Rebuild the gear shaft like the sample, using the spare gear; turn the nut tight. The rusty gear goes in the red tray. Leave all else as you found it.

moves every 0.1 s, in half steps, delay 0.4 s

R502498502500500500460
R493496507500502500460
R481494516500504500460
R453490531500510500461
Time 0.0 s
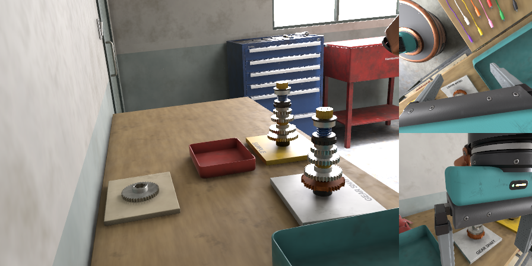C518 R616546388500600500482500402110

R424486549500516500500
R399484564500522500500
R383482574500526500500
R377484577501526502500
R375484579501528502500
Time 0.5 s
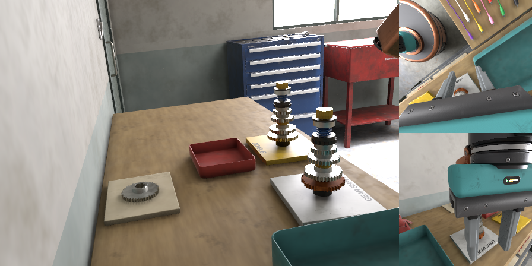C518 R610546391500600500478500403046

R372488579501526502500
R373490578501528502500
R374494577501526502500
R377494577501526502500
R393496568501522502500
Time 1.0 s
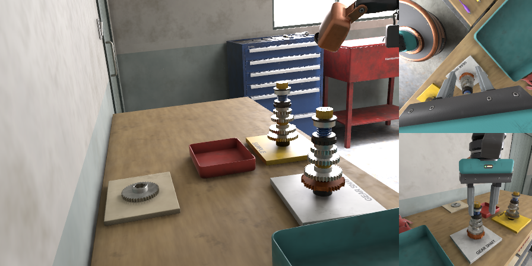C518 R586543406501600500461500408046

R417498553501518502500
R448498534501512502500
R474498519
hold
hold
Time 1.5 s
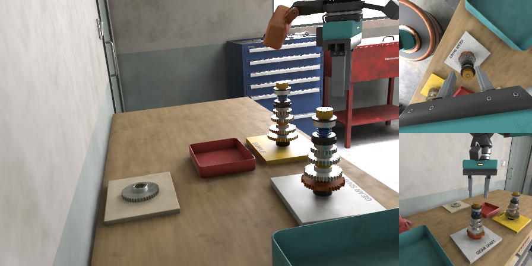C518 R563542419501600500446500416046

hold
hold
hold
R504496502
R506494501
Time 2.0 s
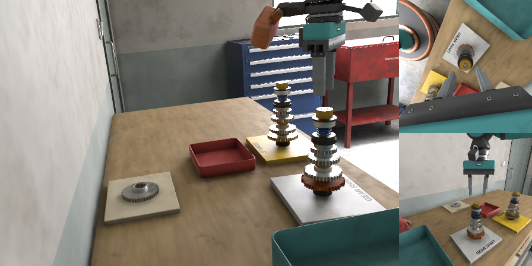C518 R559542422500600500444500417046

hold
hold
R504496502
hold
hold
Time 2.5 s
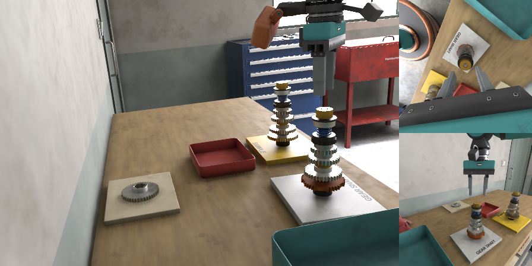C518 R560542422500600500444500417046

R504508502
R503520501
R504542499
R503558498
R504558499
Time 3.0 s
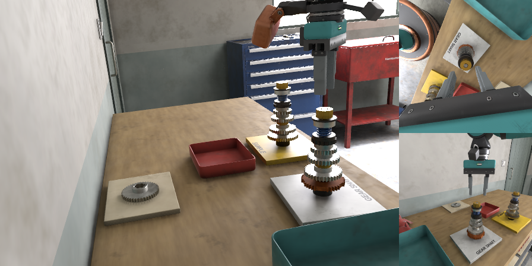C518 R560542422500600500444500417046

R503546501
R504526502
hold
hold
R503498501500500500460
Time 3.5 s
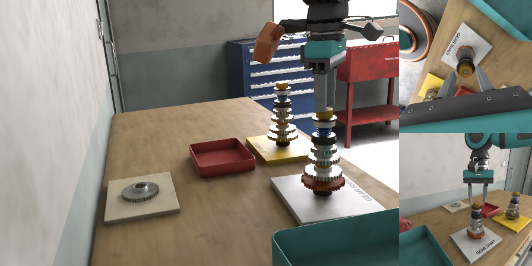C518 R560552421500600500444500417046

R503498501500500500460
R501498502500500500460
R502496503500500500469
R502496503500494500500
R502496503500458500500
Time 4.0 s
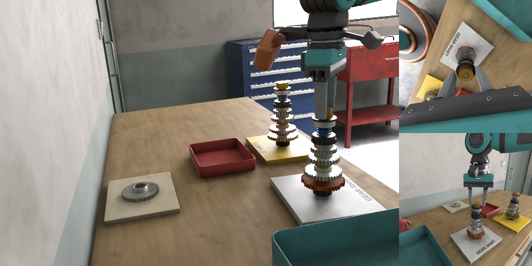C518 R560554421500600500444500417031

R502496503500416500500
R504496502500380500500
R504496503500364500500
R502496501500360500500
R502496502500362500500
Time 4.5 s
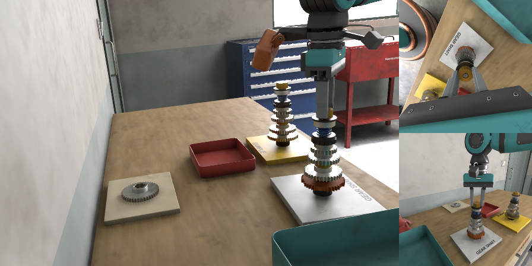C518 R560554421500600500457500410030

R502496502500362500500
R502496501500362500500
R502496501499362502500
R503496500499362502500
R503496500497362500500
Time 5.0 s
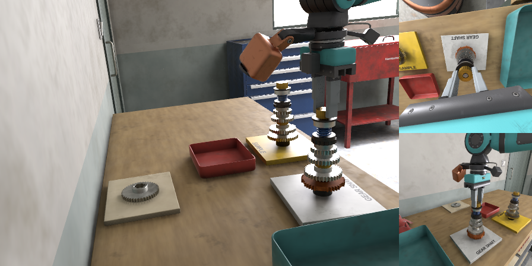C518 R560554421500600500548500412030

R503496501500362500500
R504496501498362501500
R504496500498362500500
R504496500498362500500
R504496501500362500500
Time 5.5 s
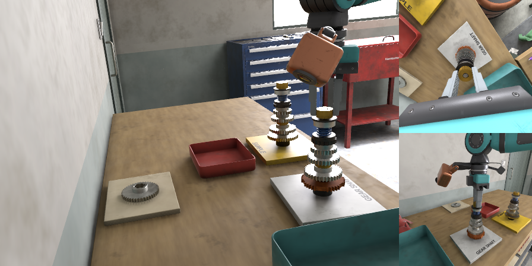C518 R560554421500600500600500497030

R504496500500362500500
R504496501500362500500
R506496500500362500500
R505496501499362498500
R507496502499362498500
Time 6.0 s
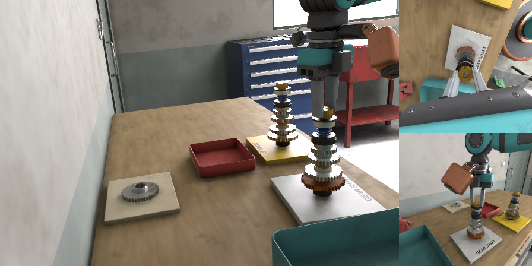C518 R560554421500600500568500574030

R506496501500376500510
R506496502500450500508
R506496501500536498500
R501498503501608498500
R502500500500640498500
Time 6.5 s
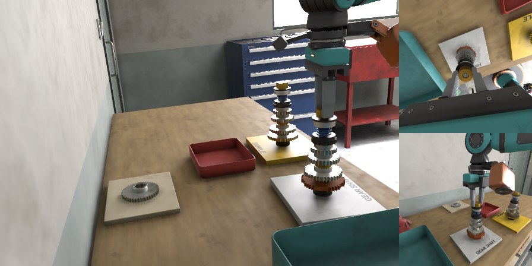C518 R560554421500600500480500598036

R502498502500650500500
R502498502500652500500
R503496501500652500500
R501496502500652500500
R501496501499652501500
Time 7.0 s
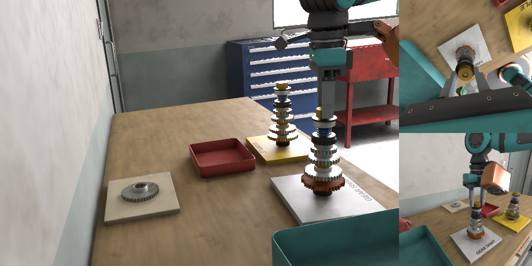C518 R560554421500600500533500594038

R503498502499652502500
R504498502499652502500
R504498503500652500500
R502496502500652500500
R502496501500652500500
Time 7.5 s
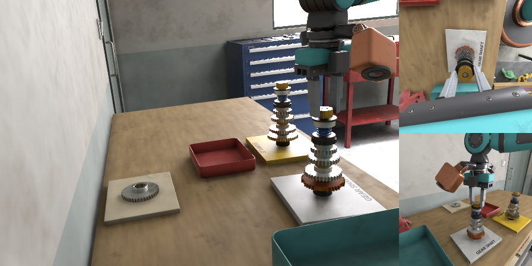C518 R560554421500600500598499519038

R503496501501652502500
R503498500501652502500
R502498501502652501500
R502498501500644500500
R502498501500604500500
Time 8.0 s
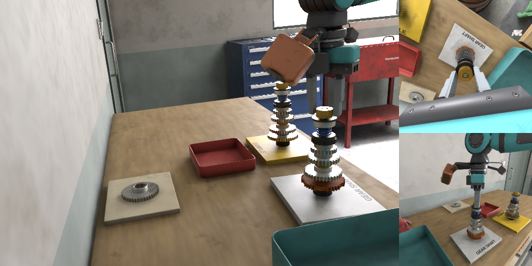C518 R560554421501600500557499418038

R504496502500560500500
hold
hold
R502498502
hold
